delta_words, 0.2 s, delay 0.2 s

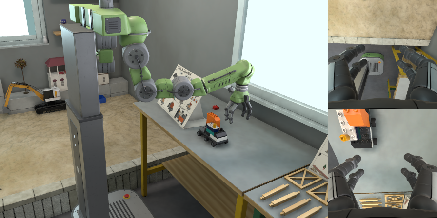R 381 640 1371, -1 100 1, 89 1 46, 90, tips 18 -53 146, 18 54 147, -18 52 147, -18 -53 147. L -489 593 2124, 0 100 0, 86 0 51, 72, tips 18 44 147, 18 -44 146, -18 -43 147, -18 43 147. Base. Camera 798, 1 40 92, 100 -2 0

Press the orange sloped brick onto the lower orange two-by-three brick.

R right 46 down 2 near 24 tipright 1 close 1t500500500i500499500m500501500r500500500 L left 1 tipaway 0 close 1t500500500i500500500m500500500r500500500 B500500500
